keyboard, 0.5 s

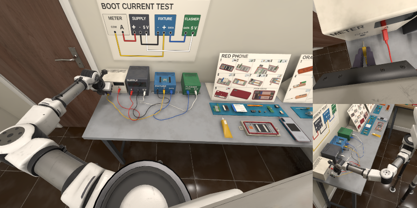R -325 550 578, 0 90 44, 100 1 -4, 11. Camera 600, 0 76 66, 100 0 0

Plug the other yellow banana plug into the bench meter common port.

> d3 w13 i1 l1 x11
